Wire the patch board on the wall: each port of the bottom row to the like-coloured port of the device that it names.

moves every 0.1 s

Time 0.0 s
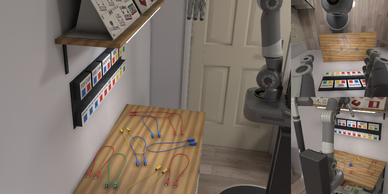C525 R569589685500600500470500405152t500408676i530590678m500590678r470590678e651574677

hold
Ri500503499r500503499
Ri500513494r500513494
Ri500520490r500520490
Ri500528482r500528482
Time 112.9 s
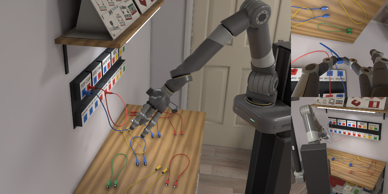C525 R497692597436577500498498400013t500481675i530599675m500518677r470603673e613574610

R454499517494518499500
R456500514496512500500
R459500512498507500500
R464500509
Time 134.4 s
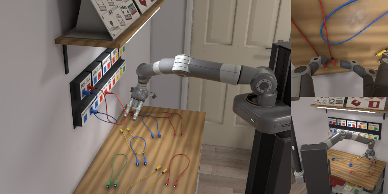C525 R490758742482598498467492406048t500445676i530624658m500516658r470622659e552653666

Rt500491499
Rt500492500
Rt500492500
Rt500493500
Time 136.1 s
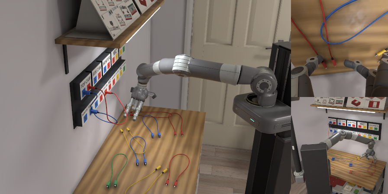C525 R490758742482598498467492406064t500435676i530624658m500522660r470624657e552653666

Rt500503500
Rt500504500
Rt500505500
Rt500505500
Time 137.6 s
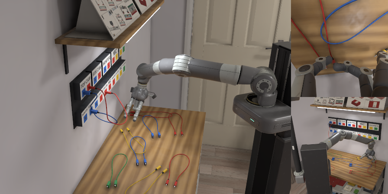C525 R490758742482598498467492406003t500468673i530614666m500494644r470615664e552653666

Rt500476502m500527517
Rt500485502m500523513
R499499501t500486499
R497499504500501500500t500484500
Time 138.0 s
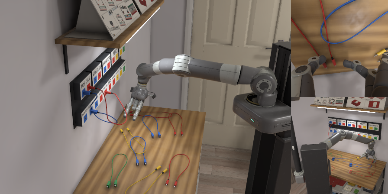C525 R489758743482598498466492406053t500444676i530624658m500520660r470624657e552653667

R495500507501501501500t500483500i500501499
R494501509501501501500
R492500511501502501500t500496499
R492500511501502501500t500501499
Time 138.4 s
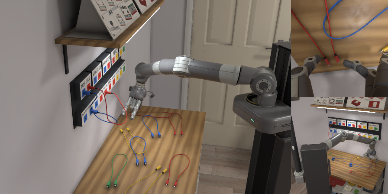C525 R486758747481598500464493407068t500429676i530623658m500520660r470624657e553655670

R493500510t500505499
R495500507500501501500t500509500
R497500504t500511500
Rt500510500
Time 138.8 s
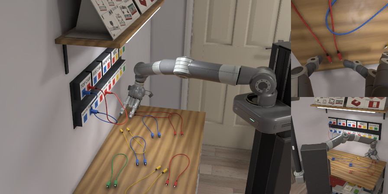C525 R485758750480598501463493407059t500438676i530623658m500520660r470624657e554658674

R500499500501500501500t500508500
Rt500505500
hold
R500500500t500500501
Rt500498500
Rt500496500
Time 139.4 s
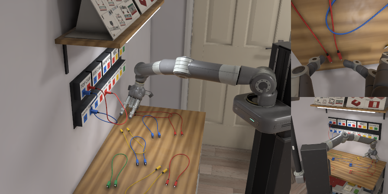C525 R485758750479598501463493407053t500443676i530623658m500520660r470624657e554657673

Rt500493501i500499500m500493497r500498502
Rt500505501i500497503m500483491r500494505
Rt500492500i500502498m500501501r500501500
Rt500497499
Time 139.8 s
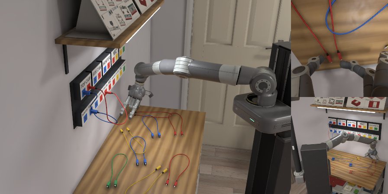C525 R485758750479598501463493407045t500442677i530620661m500510655r470621660e554657673

Rm500511505
hold
Rt500498500
Rt500495500
Rt500501502i500497503m500488494r500497503
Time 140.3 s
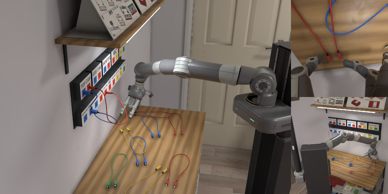C525 R485758750479598501463493407062t500436676i530625657m500521660r470624657e554657673

Rt500517502i500493506m500477487r500493506
Rt500496500i500500499m500502501r500500499
Rt500501499i500502498r500502498
Rt500498498
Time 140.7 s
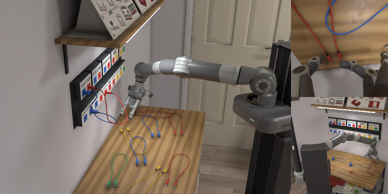C525 R485758750479598501463493407052t500438677i530622659m500514657r470622659e554657673

Rr500503498
Rt500500499
Rt500497500
hold
Rt500499500
Rt500501500
hold
Rt500502500m500503500
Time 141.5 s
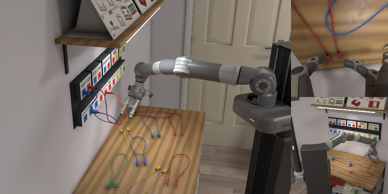C525 R485758750479598501463493407059t500438676i530625657m500521660r470625657e554657673

Rt500502500
Rt500502500
Rt500502500
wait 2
Rt500501500
Rt500496501i500499501m500495498r500499501
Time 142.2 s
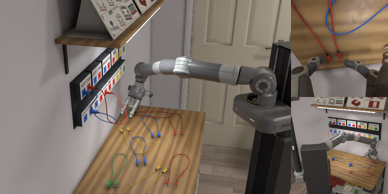C525 R485758750479598501463493407060t500441676i530625657m500524660r470625657e554657673

Rt500491500i500501500m500501500r500499500
Rt500500499m500501500
Rt500503499r500501499
hold
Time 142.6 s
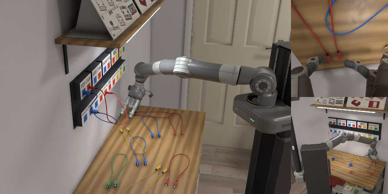C525 R485758750479598501463493407061t500439676i530624657m500524660r470621661e554657673

hold
Rt500503500
Rt500503500
Rr500502498
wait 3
Rt500499500
Rt500495501i500499500m500493497r500502498
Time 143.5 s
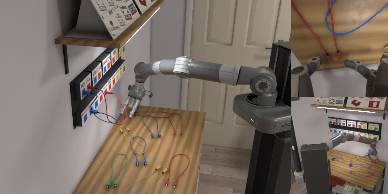C525 R485758750479598501463493407058t500442675i530624658m500524660r470622659e554657673

Rt500509501i500497503m500481491r500498501
Rt500524499i500493506m500472483r500495504
Rt500528497i500492506m500476485r500492506
Rt500486500i500505496m500516508r500507493
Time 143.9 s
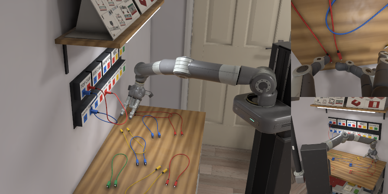C525 R485758750479598501463493407012t500462675i530616665m500498645r470612667e554657673

Rt500483500
Rt500479501
Rt500489499
Rt500491500
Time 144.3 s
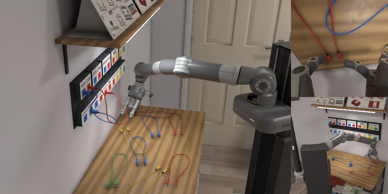C525 R485758750479598501463493407059t500440676i530622659m500523660r470619662e554657673

Rt500492500
Rt500493500
Rt500498500
Rt500503499
Rt500506500
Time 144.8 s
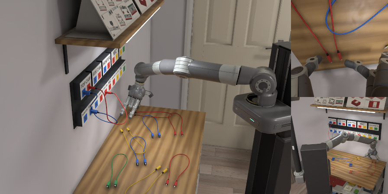C525 R485758750479598501463493407066t500435676i530622659m500524660r470619662e554657673

Rt500507500
Rt500507500
Rt500507500
hold
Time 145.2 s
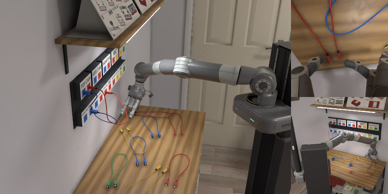C525 R485758750479598501463493407058t500442676i530622659m500524660r470619662e554657673

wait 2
Rt500499500
hold
Rt500493501i500502498m500494498r500505495
Rt500507501i500499501m500482491r500502498
Rt500522498i500495504m500472483r500498501
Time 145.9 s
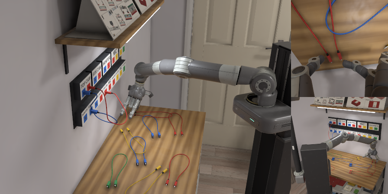C525 R485758750479598501463493407047t500444677i530621660m500514655r470618663e554657673

Rt500528497i500492507m500475484r500495504
Rt500481499i500499500m500515507r500504497
Rt500480501i500507494m500524514r500511490
Rt500480500
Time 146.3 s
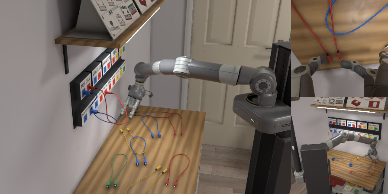C525 R485758750479598501463493407052t500442677i530621660m500517658r470618663e554657673

Rt500491499
Rt500494499
Rt500493500
hold
Rt500499500
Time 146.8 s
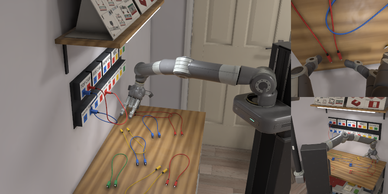C525 R485758750479598501463493407067t500433676i530625657m500524660r470619662e554657673

Rt500504500
Rt500507500
Rt500508500
Rt500507500
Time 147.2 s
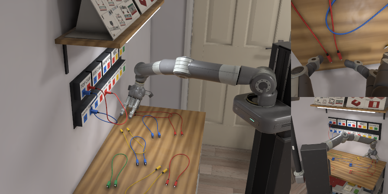C525 R485758750479598501463493407061t500440676i530625657m500524660r470619662e554657673

Rt500510500m500519515r500503497
Rt500499500m500530517
Rt500489500m500538515r500503497
Rt500479500m500532505r500503497
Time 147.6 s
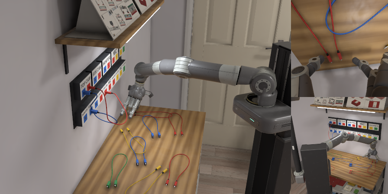C525 R485758750479598501463493407094t500438676i530625657m500556678r470617664e554657673

Rt500473499m500531501
Rt500473499m500529500
Rt500482500r500506495
Rt500489500r500506495
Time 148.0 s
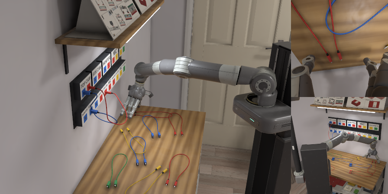C525 R485758750479598501463493407152t500410676i530625657m500589678r470616664e554657673

Rt500498501m500503500
Rt500501500m500497500r500508493
Rt500510500m500489500r500507494
Rt500510499m500488500
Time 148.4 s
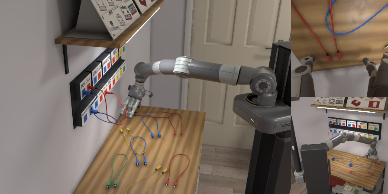C525 R485758750479598501463493407145t500414677i530625657m500582679r470622659e554657673

Rt500509499m500489500
Rt500508499m500490500
Rt500507499m500489499
Rt500507499m500489499
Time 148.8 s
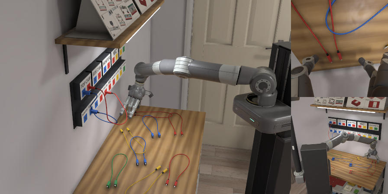C525 R485758750479598501463493407121t500424676i530625657m500569678r470625657e554657673

Rt500507500m500489500
Rt500507500m500488500
Rt500508500m500487500
Rt500509500m500488500
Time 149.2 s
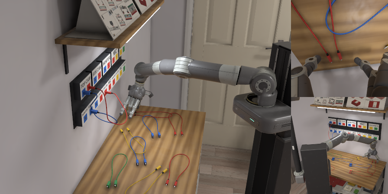C525 R485758750479598501463493407100t500432676i530625657m500555678r470625657e554657673

Rt500509500m500488498
Rt500509500m500488492
Rt500509500m500488488
Rt500510500m500487485
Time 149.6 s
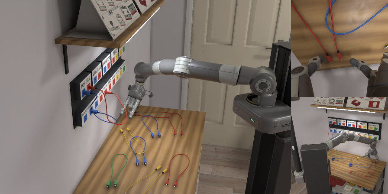C525 R485758750479598501463493407075t500441676i530625657m500539669r470625657e554657673

Rt500510500m500489489
Rt500510499m500490494
Rt500511492m500491498
Rt500512487m500494499
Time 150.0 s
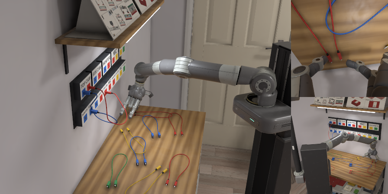C525 R485758750479598501463493407054t500451675i530625657m500528661r470625657e554657673

Rt500512484m500494500
Rt500512488
Rt500509493
Rt500507497m500499500
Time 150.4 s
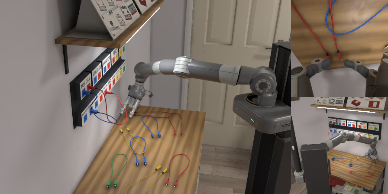C525 R485758750479598501463493407032t500468658i530625657m500523660r470625657e554657673

Rt500505500
Rt500505501
Rt500503500m500498499
Rt500505499i500498502m500494498r500498501
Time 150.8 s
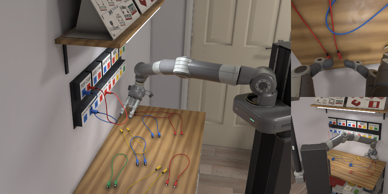C525 R485758750479598501463493407026t500472658i530625657m500522660r470625657e554657673

Rt500501500i500499500m500499500r500500499
Rt500503499i500499501m500496498r500499501
Rt500502501i500501498m500503501r500502498
Rt500502500i500504496
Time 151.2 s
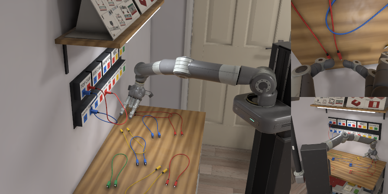C525 R485758750479598501463493407022t500475658i530622660m500520659r470624657e554657673

hold
Rr500502498
Rr500503497
R500501500r500503497
R500502500
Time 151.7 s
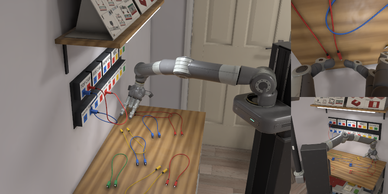C525 R485759750479598501463493407023t500475658i530621660m500522660r470619662e554658674

R500507500r500503497
R500511500r500506495
R501514500
R500516499499500500500
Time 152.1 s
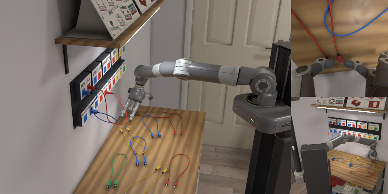C525 R485763750479598501463493407023t500475658i530621660m500522660r470621660e554660674

R500515499
R500514500
R501510500
R500505500
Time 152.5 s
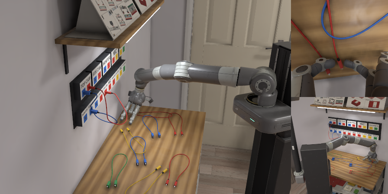C525 R485768750479598501463493407022t500476657i530621660m500522660r470624657e555664676

R500504500t500499501
R500504500
hold
hold
R500504500499500500500t500504501i500503497m500495500
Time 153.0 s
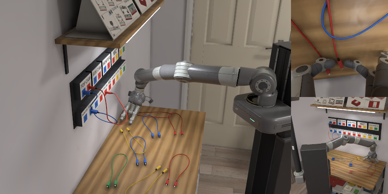C525 R485768750479598502463494407022t500476657i530621660m500522660r470624657e554664675

hold
Rt500504501m500495500
Rt500504501m500495500
Rm500495500
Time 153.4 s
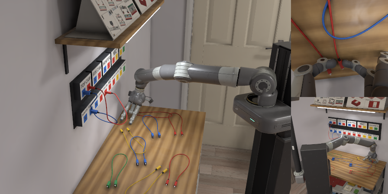C525 R485768750479598502462494408014t500480657i530620661m500517660r470624657e554664675

Rt500503501m500495500
Rt500504500m500495500
Rt500501500m500497499
Rt500509495i500502498m500485491r500498502
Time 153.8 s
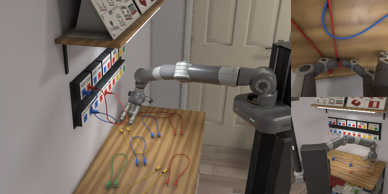C525 R485768750479598502463494407007t500482658i530620661m500513661r470624657e555665676

Rt500516490i500498502m500474482r500494505
Rt500519488i500494504m500470478r500490508
Ri500493505r500491507
Rt500519489i500492506r500492506
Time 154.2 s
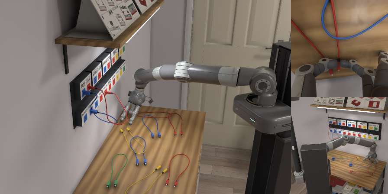C525 R485768750479598501463493407003t500484656i530616664m500510659r470616664e555665676

Ri500492506r500492505
Rm500471478r500492505
Ri500492506m500470478r500492505
Rt500519488r500492505
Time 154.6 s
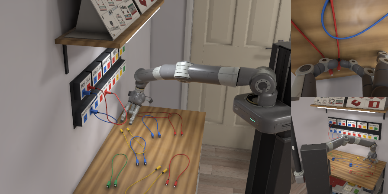C525 R485768750479598500463492407003t500484657i530614666m500511660r470607670e555665677

R500503500r500492505
R500501500
R500498500
R500492500
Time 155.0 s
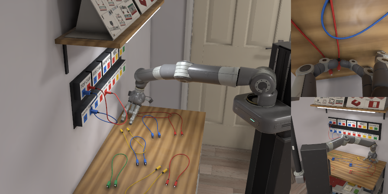C525 R485768750479598500463492408003t500485657i530612667m500511660r470600675e555664677

R500483500
R500476500t500518490m500472480r500498500
R500475500t500515492i500497502m500476484r500496502
R500479500t500511494i500496502m500481488r500495502
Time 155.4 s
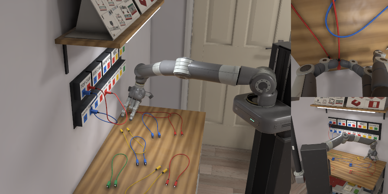C525 R485759750479598501463493407003t500485658i530607671m500511661r470597675e554658674

R500487499t500509495i500498501m500484490r500495502
R500494499i500501499r500498501
Ri500499500r500499500
hold
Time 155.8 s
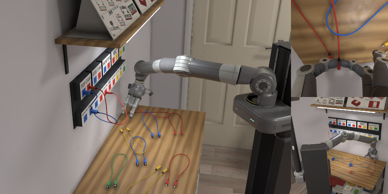C525 R485755750479598501463493407003t500485658i530605672m500511661r470594677e554656673

Ri500496502
Ri500496502r500501499
R501498500
R503495500499500501500i500496502
R508487499498500503500
